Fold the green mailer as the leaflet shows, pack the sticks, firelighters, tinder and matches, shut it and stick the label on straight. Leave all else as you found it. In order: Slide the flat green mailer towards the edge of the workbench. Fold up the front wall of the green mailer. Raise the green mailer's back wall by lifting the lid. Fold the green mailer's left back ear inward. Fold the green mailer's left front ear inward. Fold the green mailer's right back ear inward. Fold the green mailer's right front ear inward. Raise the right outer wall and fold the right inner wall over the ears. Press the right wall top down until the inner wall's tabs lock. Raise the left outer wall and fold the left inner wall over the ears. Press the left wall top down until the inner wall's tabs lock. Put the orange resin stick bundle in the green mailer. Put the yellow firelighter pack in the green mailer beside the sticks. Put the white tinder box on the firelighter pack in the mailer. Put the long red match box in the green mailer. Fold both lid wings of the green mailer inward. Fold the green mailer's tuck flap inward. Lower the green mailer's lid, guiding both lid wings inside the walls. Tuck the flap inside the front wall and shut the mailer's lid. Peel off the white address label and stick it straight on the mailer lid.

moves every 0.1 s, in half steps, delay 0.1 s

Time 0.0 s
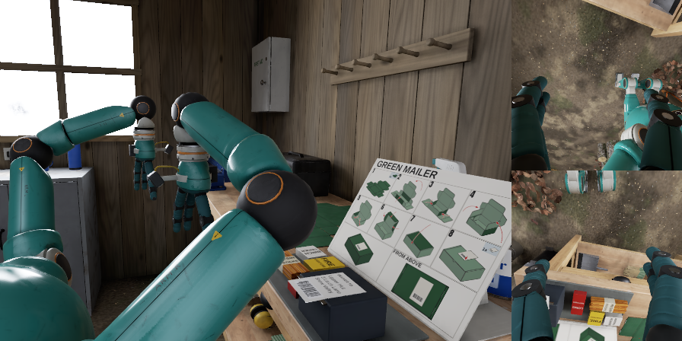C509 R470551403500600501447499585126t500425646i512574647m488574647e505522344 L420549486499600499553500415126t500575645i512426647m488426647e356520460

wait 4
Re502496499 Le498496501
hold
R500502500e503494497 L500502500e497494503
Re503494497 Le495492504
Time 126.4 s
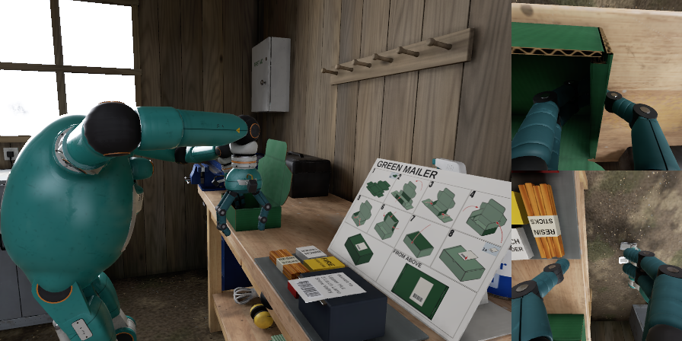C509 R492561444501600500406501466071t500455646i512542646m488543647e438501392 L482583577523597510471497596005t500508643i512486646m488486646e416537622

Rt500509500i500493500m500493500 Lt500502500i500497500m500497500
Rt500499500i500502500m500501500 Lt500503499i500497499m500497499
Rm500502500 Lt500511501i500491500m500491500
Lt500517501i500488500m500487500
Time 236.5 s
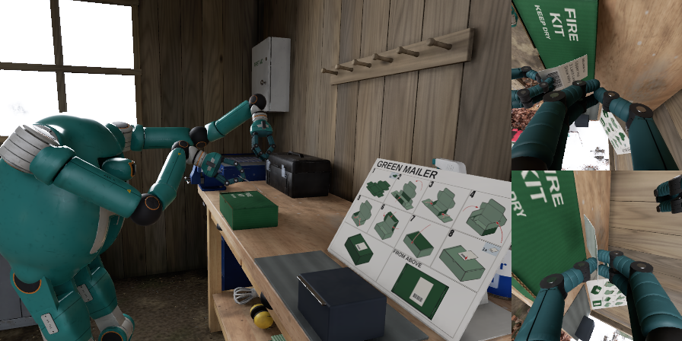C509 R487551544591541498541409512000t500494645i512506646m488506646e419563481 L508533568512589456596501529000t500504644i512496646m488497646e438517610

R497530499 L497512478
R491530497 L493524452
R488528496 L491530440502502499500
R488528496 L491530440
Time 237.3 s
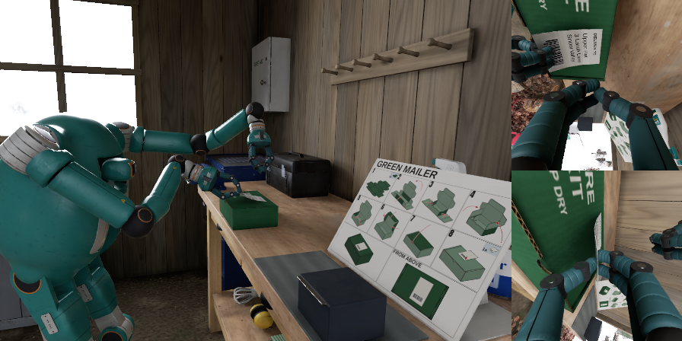C509 R483562542591541499541409512000t500494645i512506646m488506646e415570478 L505543549512590457596501528000t500504644i512496646m488497646e440525604

hold
R500500500 L501500502
L500504500
L493530498
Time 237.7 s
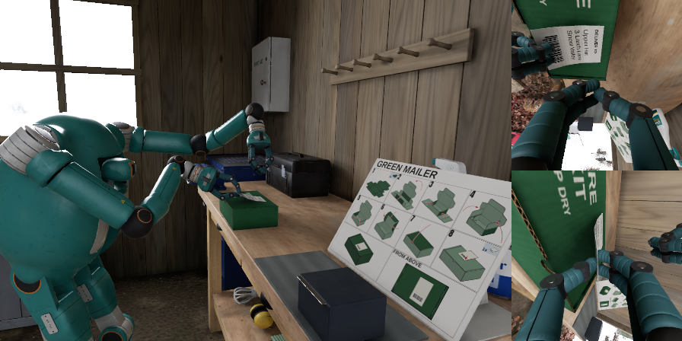C509 R483562542591541498541409512000t500494645i512506646m488506646e414570477 L505543548512589457596501528000t500504644i512496646m488497646e440525604

L486560496e486538521
L486572496
L489566497
L491558497
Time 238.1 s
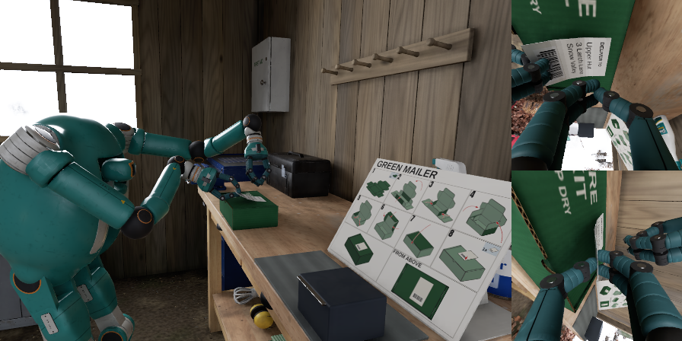C509 R483562542591541498541409512000t500494645i512506646m488506646e414570477 L502556548512590457596501528000t500504644i512496646m488497646e437532607

L493554498
L497540499
L500526500
L500514500
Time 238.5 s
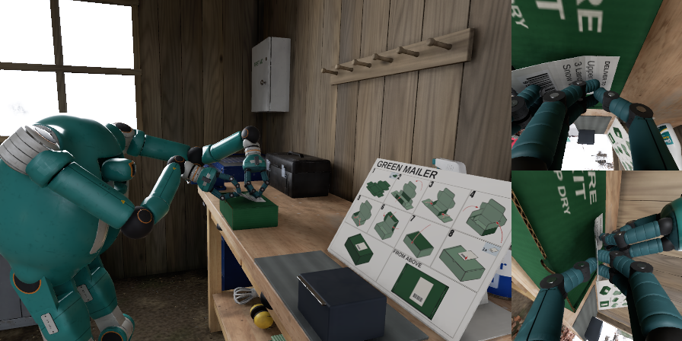C509 R483562542591541498541409512000t500494645i512506646m488506646e414570477 L501566547512589457596501528000t500504644i512496646m488497646e435539609

L501514502
L501516502
L501518502
hold
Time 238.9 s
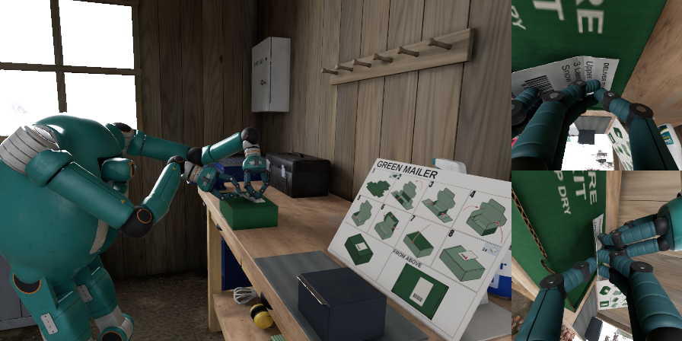C509 R483562542591541498541409512000t500494645i512506646m488506646e414570477 L501566547512589456596501528000t500504644i512497645m488497646e434540609

hold
Rt500508496i500494497m500493497
Rt500501500i500499500m500499500
Rt500499500i500501500m500501500
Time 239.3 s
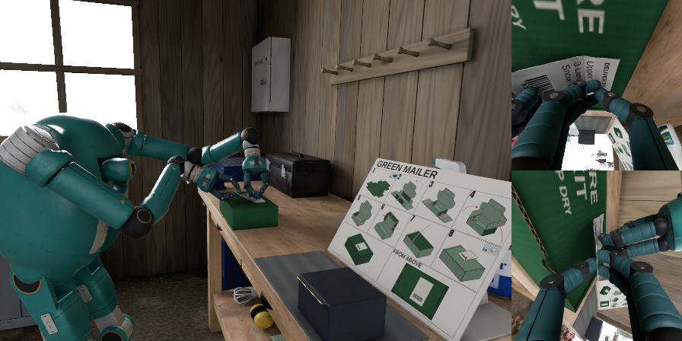C509 R483563542591541498541409512000t500493645i512507646m488507646e414570477 L501566547512589456596501528000t500504644i512497644m488497646e434540609

Rt500497500i500503500m500503500 Lt500500499i500499501
Rt500496500i500504500m500504500 Lt500500499
Rt500492500i500508500m500507500 Lt500499500
Rt500491500m500507500 Lt500500501
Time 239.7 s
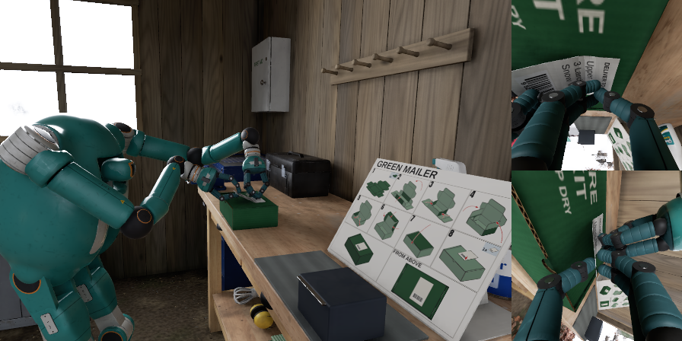C509 R483562542591541498541409512005t500489645i512511646m488510646e414570477 L501567547512589456596501528000t500505643i512497644m488497646e435540609

Rt500491500
Rt500494500
hold
hold
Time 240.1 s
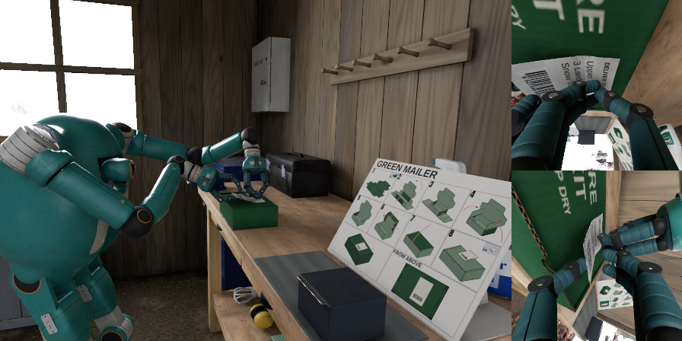C509 R483562542591541498541409512018t500480645i512515646m488516646e414570477 L501567547512589456596501528000t500505644i512497644m488497646e435540609

hold
Rt500501500
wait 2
Rt500501500
Rt500502500
hold
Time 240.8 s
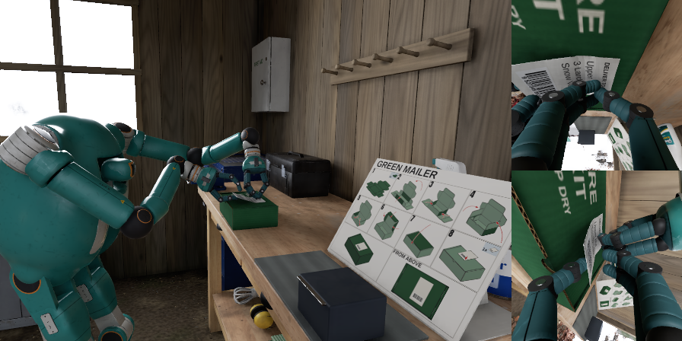C509 R483562542591541498541409512017t500481645i512515646m488516646e414570477 L501567547512589456596501528000t500505644i512497644m488497646e435540609

hold
hold
R500500500 Li500499502
R497500499
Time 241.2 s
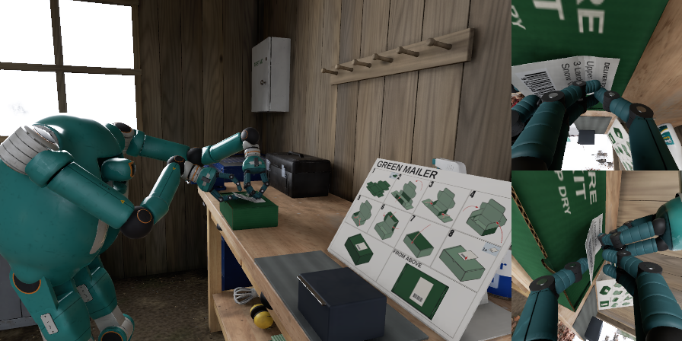C509 R483562542591541498541409512016t500483645i512515646m488516646e414570477 L501567547512589456596501528000t500505644i512497644m488497646e435540609

R493498498t500501500
R491496497t500502500
R489496497e503498497
R486496496t500504499
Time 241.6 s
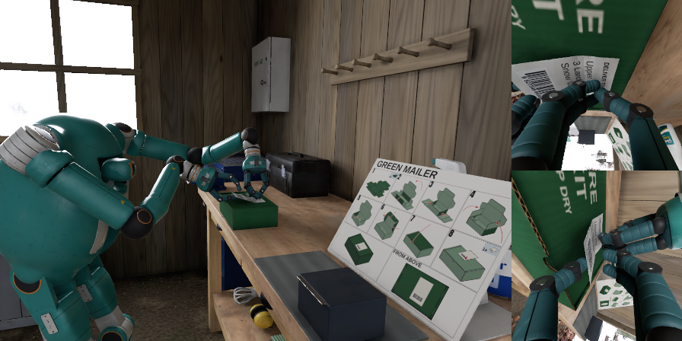C509 R482562542591541498541409512017t500481647i512515646m488516646e414570477 L501566547512589456596501528000t500505644i512497645m488497646e435540609

R482492496
R476490491 Li500500501
R475484475t500505497 Lt500501500
R479476454
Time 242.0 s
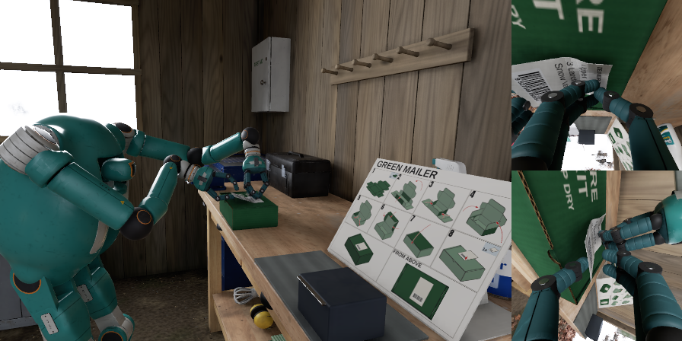C509 R479561541591540498540409512017t500482647i512515646m488516646e414571476 L501566547512589456596501528000t500505644i512496645m488497646e435540609

R488468437
R501466426
R514464420500502500500e513494443 Lm500501499
R520464415t500499500
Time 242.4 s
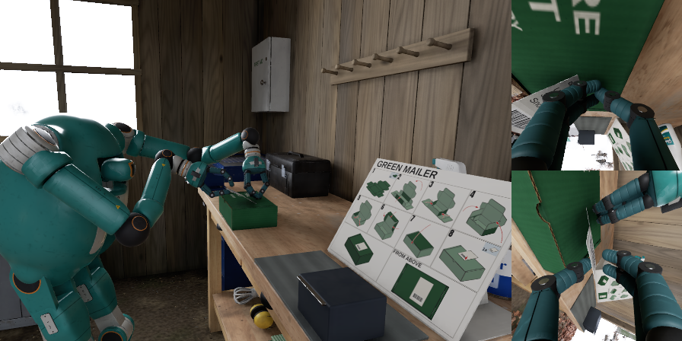C509 R477554526591541499540409512013t500486644i512515646m488516646e416572464 L501567547512589457596500528000t500506644i512498644m488497646e434540609

R522462415
R520464415t500498500
R520462415
R520464422t500498501e507486445
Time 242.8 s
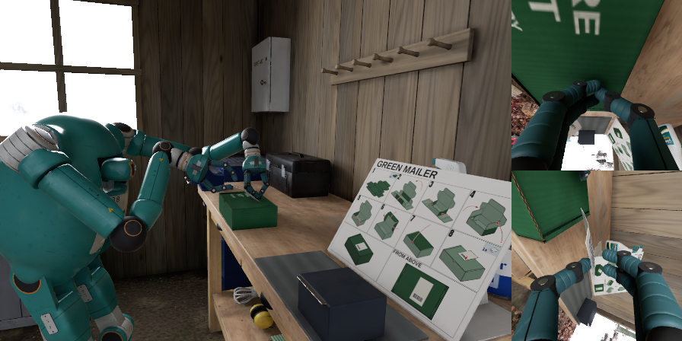C509 R480546509591541498540409512014t500485644i512515646m488516646e417571455 L501567547512589457596500528000t500506644i512498644m488497646e434540609

R513480451
R506494485
hold
R503500501
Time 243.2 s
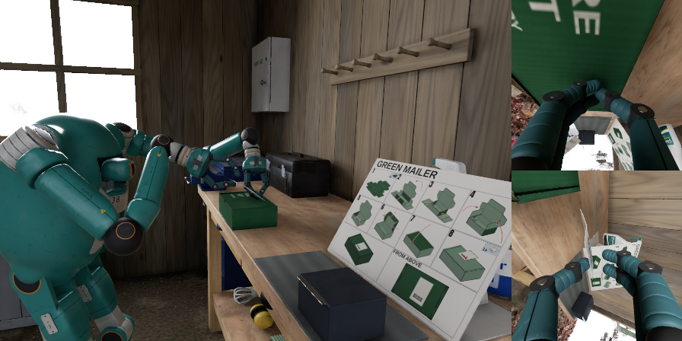C509 R483541498591541498540409512016t500483645i512515646m488516646e418569447 L501567547512589457596500528000t500506644i512498644m488497646e434540609

hold
hold
hold
hold
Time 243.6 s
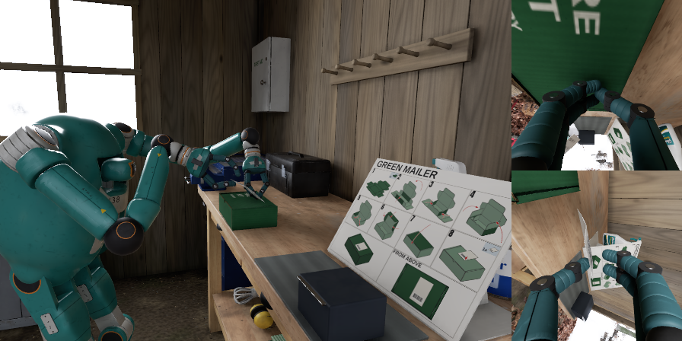C509 R483541498591540498540409511016t500483645i512515646m488516646e418569447 L501567547512589457596500528000t500506644i512498644m488497646e434540609

Rt500500501
hold
hold
hold
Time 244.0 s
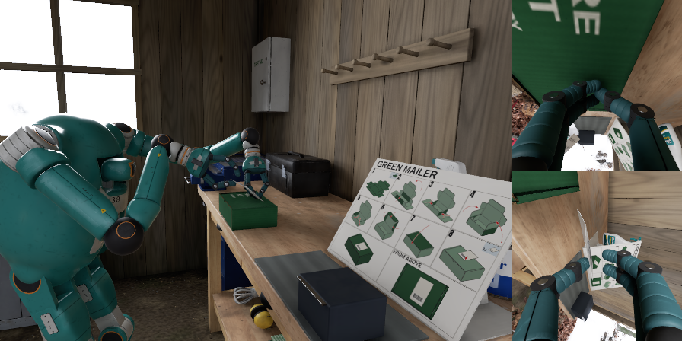C509 R483541498591540498540409512016t500483646i512515646m488516646e418569447 L501567547512589457596500528000t500506644i512498644m488497646e434540609

L503496503
R503502508 L508476504
R503502541500502500500t500500499 L509454503497502503500
R504504575500504500500 L508442504493504504500
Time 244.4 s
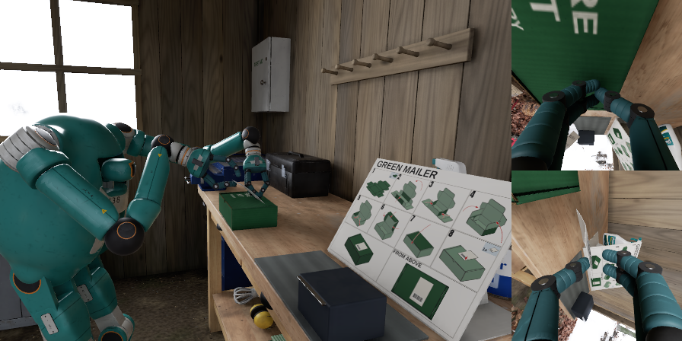C509 R483541498591541498540409512016t500483646i512515646m488516646e418569448 L502565547512590457596501528000t500506644i512496646m488497646e435538608

R505504591500504500500 L508442506492504507500
R505506593500504500500 L512440504490506508500m500501500
R505506593500506500500e512474576 L513436502490506508500
R505506591t500501500 L511440503490506509500i500501500
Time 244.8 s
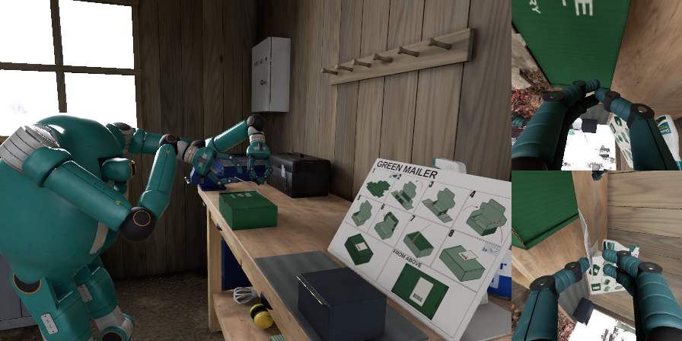C509 R484542519591541494541409510016t500483645i512515646m488516646e422564468 L504549548505586450597508524000t500506644i512496646m488497646e439528604

R505506591500504500500 L505464503
R506508589501504502500
R504516570500502500500 Lt500499500
R502526546500502500500
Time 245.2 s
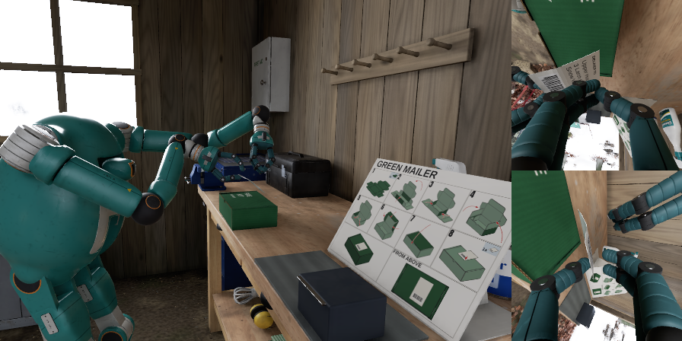C509 R485543537591541491542409509015t500484645i512515646m488516646e422560481 L505543548501585447597512521000t500506644i512497646m488497646e441524602

R501532521 L502502499
R500532506t500499500
R496534499e494516487
R491532497
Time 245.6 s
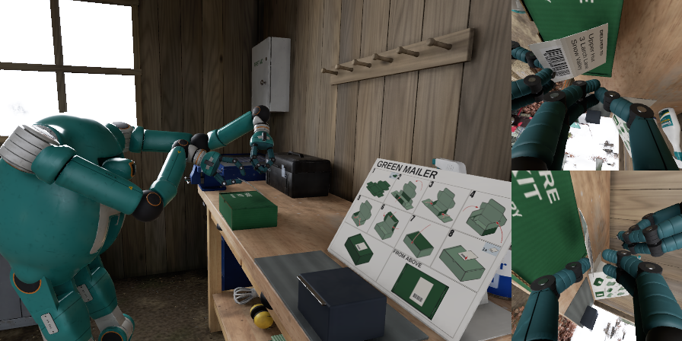C509 R486549543591541490542409508015t500484645i512515646m488516646e419561485 L505543549501585447597512522000t500506644i512496646m488497646e441524602

R486532496
R486532496
R486530496
R486528496
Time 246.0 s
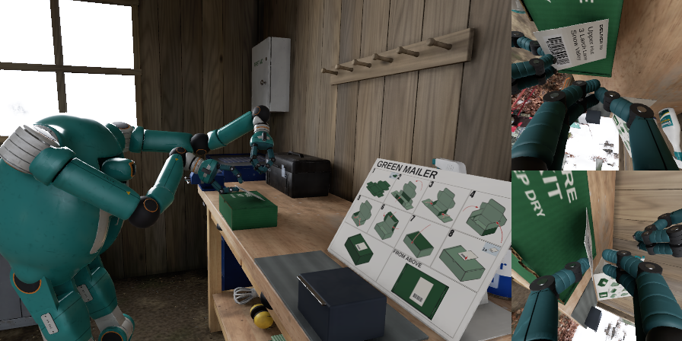C509 R483557542591541490542409508016t500483645i512515646m488516646e417566482 L505543549501585447597512522000t500506644i512496646m488497646e441524602

R491518499
hold
hold
hold
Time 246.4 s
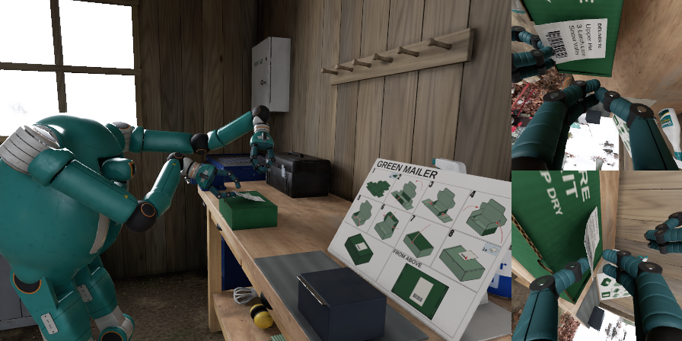C509 R481560542591541490541409508016t500483645i512515646m488516646e416567481 L505543549501585447597512522000t500506644i512496646m488497646e441524602

L491534497
L482566496
L480576496t500499500
L486564496
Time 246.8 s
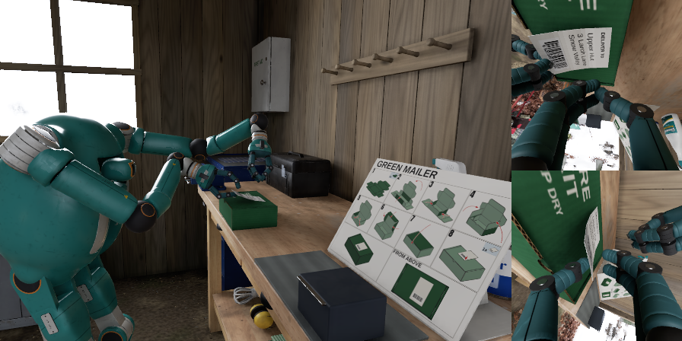C509 R481560542591541490542409508016t500483645i512515646m488516646e416567481 L502554548501585447597512522000t500506644i512496646m488497646e438532605

L491558497
Rt500501500 L495552497
L498540501
L498526501
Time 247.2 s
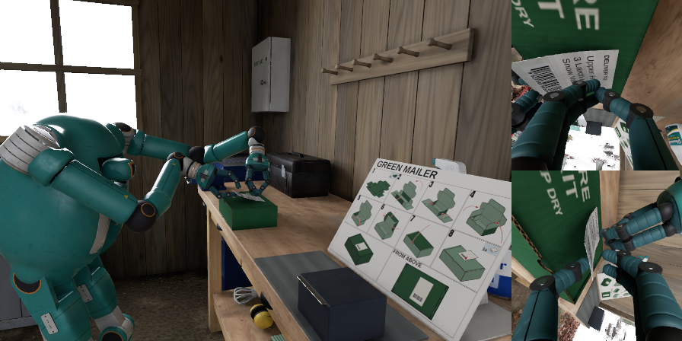C509 R481560542591541490542409508015t500483645i512515646m488516646e416567481 L501564547501585447597512522000t500505645i512496646m488497646e436538606

Rt500500501 L498516501
L500512500t500499499
L500514500
R500502500 L501516502
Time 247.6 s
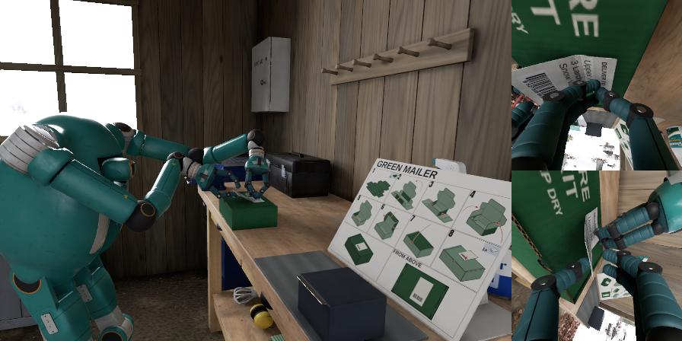C509 R481560542591541490542409508015t500483646i512515646m488516646e415567481 L500566547502585447597512522000t500506644i512497645m488497646e435540607

L503518501t500498500
Rt500500499 L503520501
hold
hold
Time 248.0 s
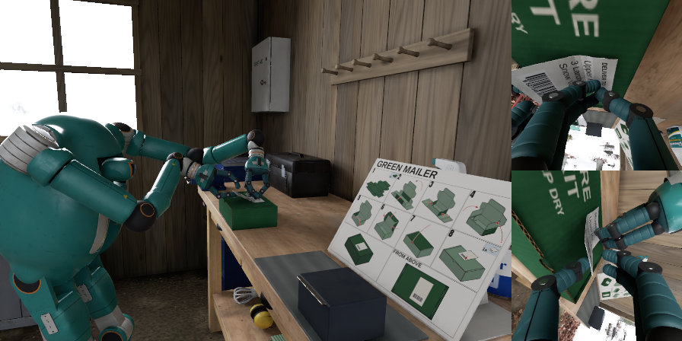C509 R481560542591541490542409508016t500483646i512515646m488516646e415567481 L500566547502585447597512521000t500505645i512497644m488497646e435540607

Rt500501499
hold
hold
hold
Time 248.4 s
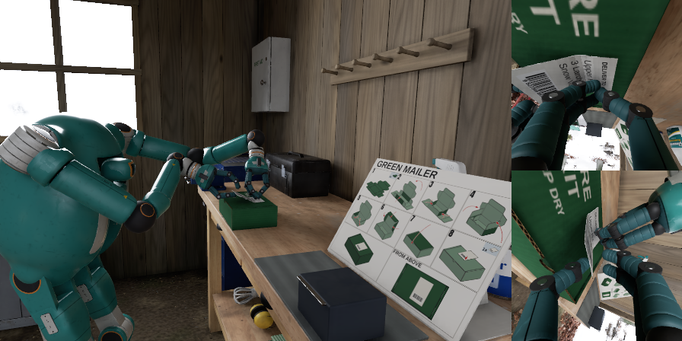C509 R481560542591541490542409508016t500482646i512515646m488516646e415567481 L501566547502585447597512521000t500505645i512497644m488497646e435540607

R500496500 Lt500499499
R497496499
R497496499t500502499
R497496499t500503499
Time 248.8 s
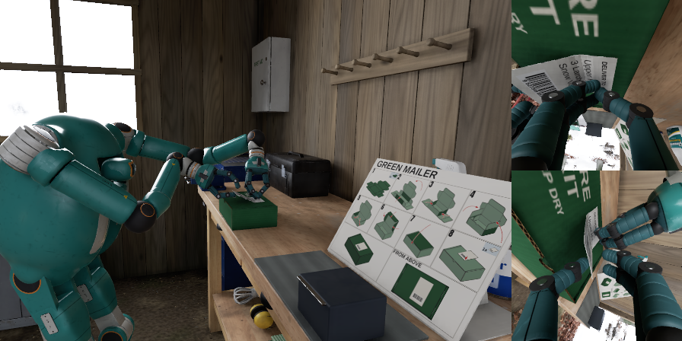C509 R481560542591541490542409508017t500481646i512515646m488516646e415567481 L501566547502585447597512521000t500505644i512497644m488497646e435540607

R497496499
R496496499
R496496499t500504499
R495496497
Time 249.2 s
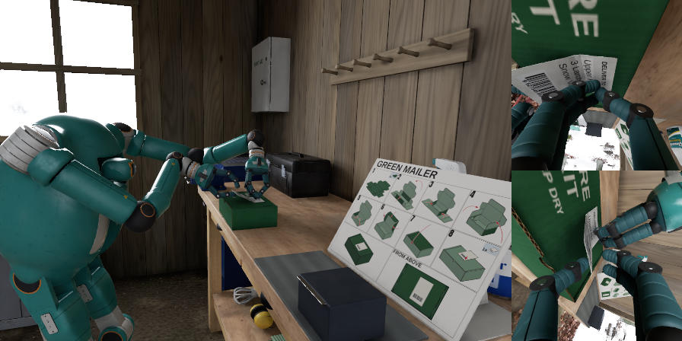C509 R480559542591541490541409508017t500481646i512515646m488516646e415567481 L501566547502585447597512521000t500505644i512497644m488497646e435540607

R495496497t500504498
hold
Rt500505498
Rt500504498
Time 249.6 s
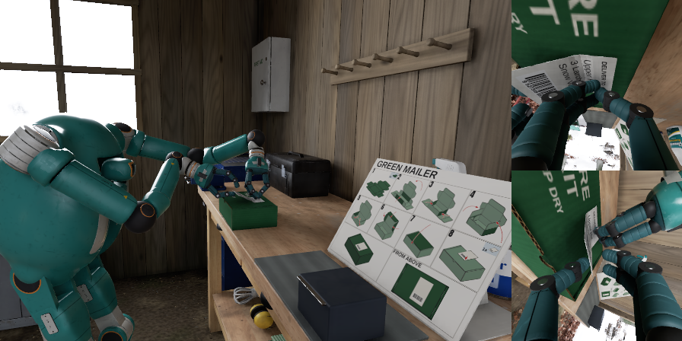C509 R480559541591541490541409508014t500484645i512515646m488516646e415567481 L501566547502585447597512521000t500505644i512497644m488497646e435540607

Rt500499500
R503502501
Rt500498501
hold
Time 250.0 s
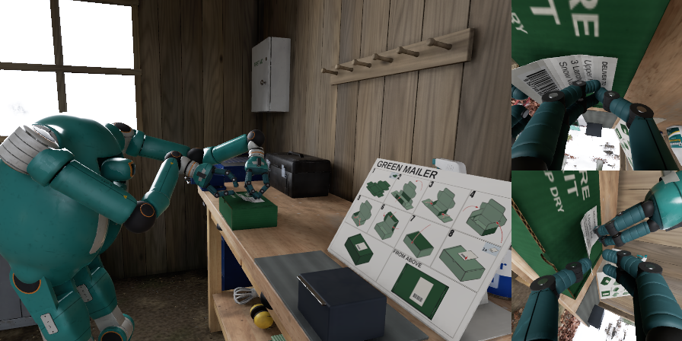C509 R479559542591541490542409508014t500484645i512515646m488516646e415567481 L500566547502585447597512521000t500505644i512497644m488497646e435540607

hold
hold
R487490485
R474478466
R482472445e508506461
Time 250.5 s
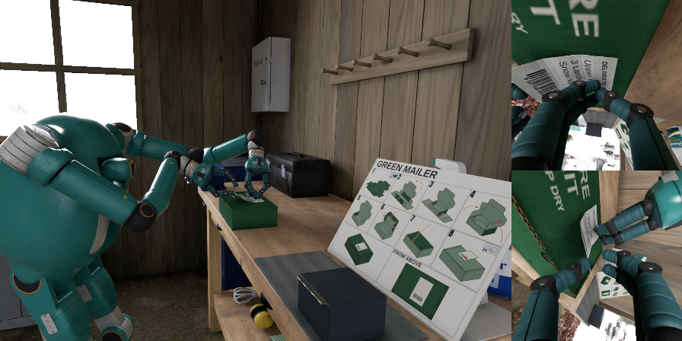C509 R477557539591541490541409508015t500483645i512515646m488516646e415569479 L501566547502585447597512521000t500505644i512497644m488497646e435540607

R498468429e514502447 L501518502
R510464415e513500439 L493516498
R515464406e512500435 L482512497
R519462403e511498431 L477510495
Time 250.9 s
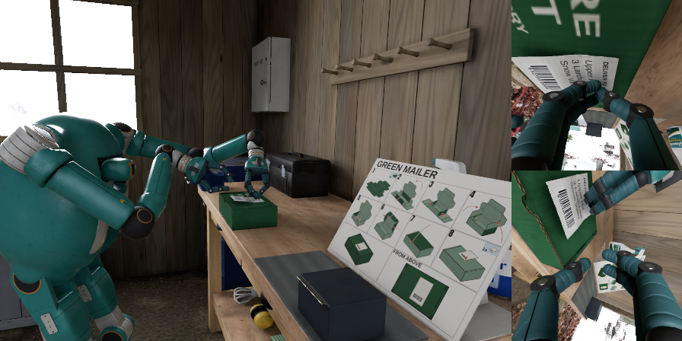C509 R476550525591541491541409508015t500483645i512515646m488516646e418569470 L500566547502585447597511522000t500506644i512499644m488497646e435540607

R518460401e507496432 L475510494
R516460402e505492433 L472510492
R514466409 L472510492499500503500i500497502
R509478444 L475510494i500497502
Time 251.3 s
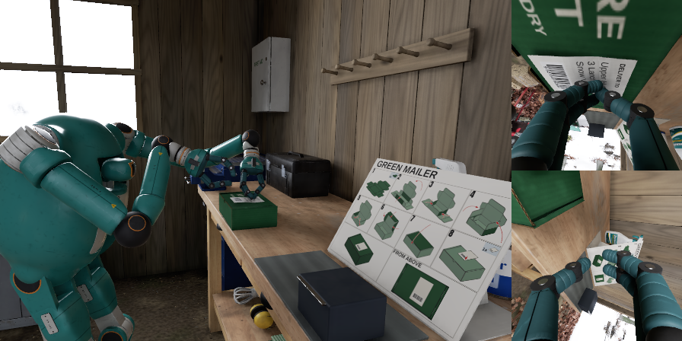C509 R479541503591541491542409508015t500483645i512515646m488516646e420568455 L495566546502585447597511522000t500506644i512500644m488497646e433543610

R505494484 L477510493i500497502
L475512494
L475512494t500499499
L475512494
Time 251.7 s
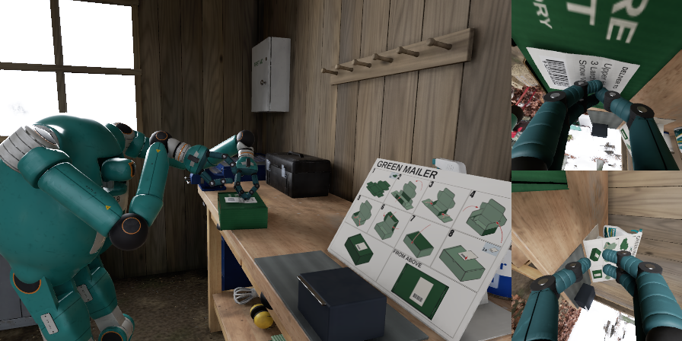C509 R481538496591541490542409508015t500483645i512515646m488516646e420567450 L489566544502585447597511522000t500506644i512499644m488497646e430546612

L475512494i500495502
L475512494
L473512494i500495503
L474512492
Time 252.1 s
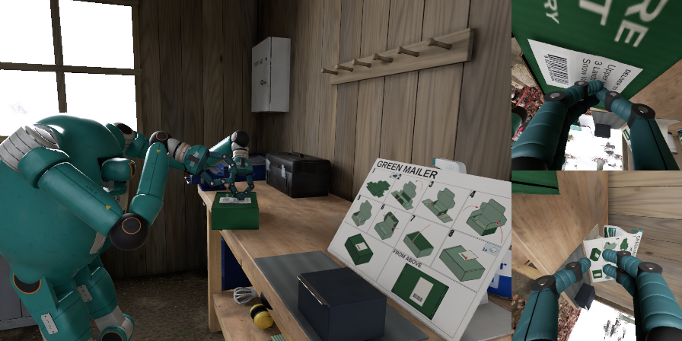C509 R481539496591541490542409508015t500483645i512515646m488516646e420567450 L484567542502585447597511522000t500507644i512500643m488498646e428548614

L477512493
L484512495t500499500
hold
Li500493504
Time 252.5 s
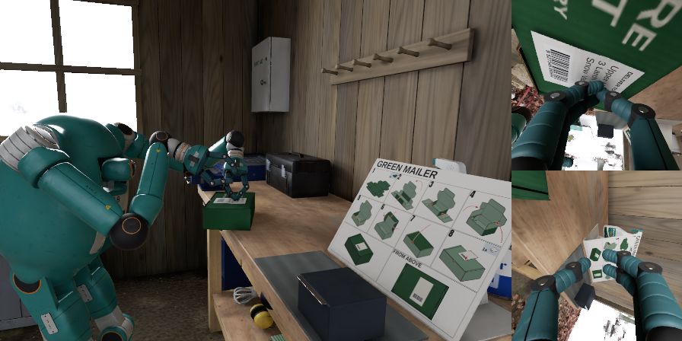C509 R481539496591541490542409508015t500483645i512515646m488516646e420567450 L481567541502585447597511522000t500507644i512501642m488498646e428549615

Lt500499499
hold
hold
R499500498
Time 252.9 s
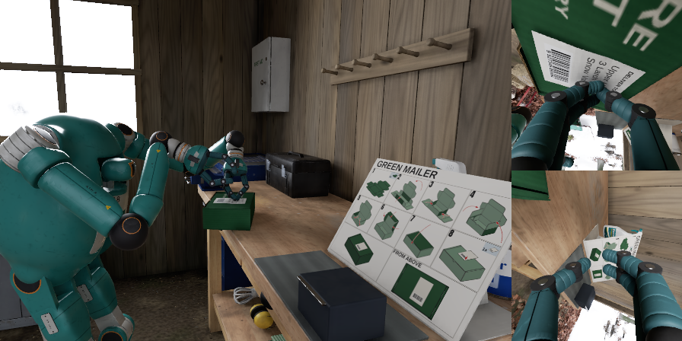C509 R481539496591541490542409508015t500483645i512515646m488516646e420567450 L481567541502585447597511522000t500508644i512501642m488498646e428549615

hold
Li500492504
Lt500499500
hold
hold
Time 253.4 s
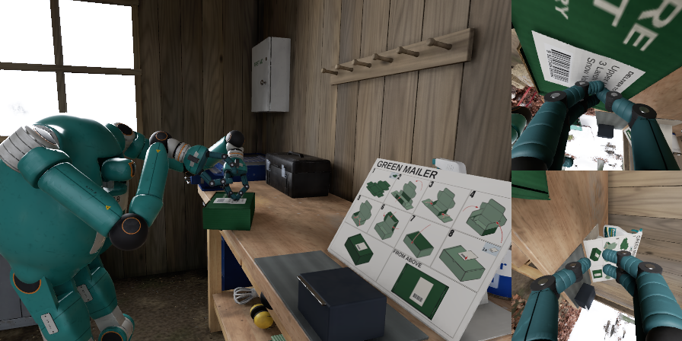C509 R481539496591541490542409508015t500483645i512515646m488516646e419567450 L480567541502585447597511522000t500508644i512501642m488498646e428549615

R500500500 L503514503
L512514504t500499499
L521516508
L530516509
L535518511t500498499i500501501m500502499
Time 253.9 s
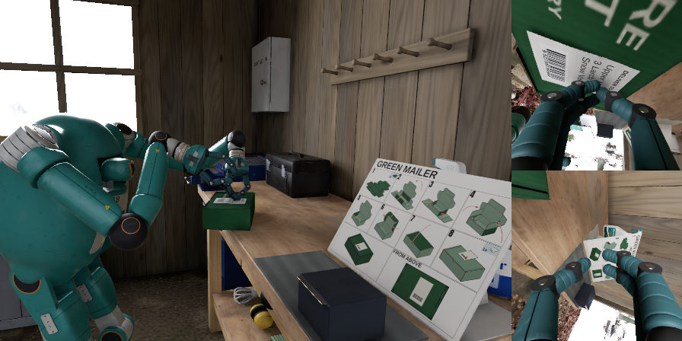C509 R480538496591541490541409508015t500483645i512515646m488516646e419567450 L482566542501584446597512521000t500507644i512495644m488498646e428548614

L537520511i500506499
L539522510t500497499i500512497
L538520513t500500501i500510498m500499500
L536520513m500499500
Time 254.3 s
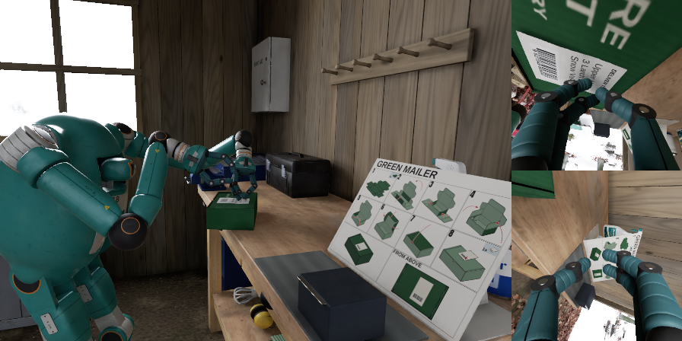C509 R480539496591541490542409508015t500483645i512515646m488516646e419567450 L490566544500584446597513521000t500506643i512486647m488498646e432545611

L537520515i500511498m500501500
L539522515t500497499i500513497m500503499
L539522515
L538522513m500502499
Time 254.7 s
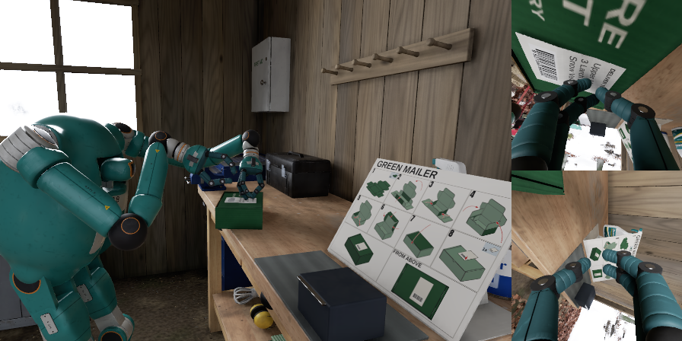C509 R480538496591541490541409508015t500483645i512515646m488516646e419567450 L496566546500584446597513521000t500506644i512485648m488498646e434541608

L534522514t500500499i500511498m500501500
L525522511t500501500
Lt500500501
Lt500499500m500501499
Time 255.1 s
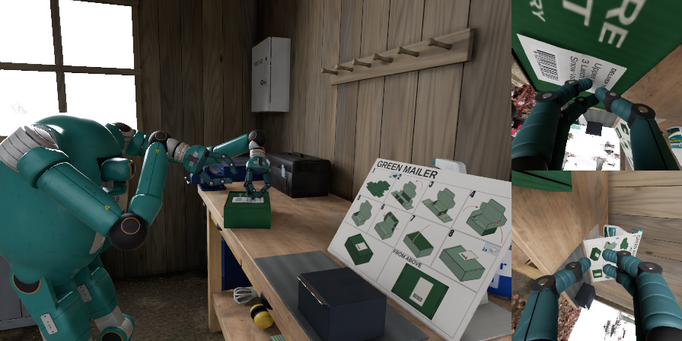C509 R480538496591541490542409508015t500483645i512515646m488516646e419567450 L501566547500584446597513521000t500507644i512488647m488497646e436539606

Lt500496499i500510498m500502499
R502506506504502499500t500495500i500505500m500505500 L504520505t500499499i500509498m500500499
R489528529524512496500t500487500i500513500m500513500 L499514503t500499500
R474550555546522493500t500482500i500518500m500518500 L496506501i500508498
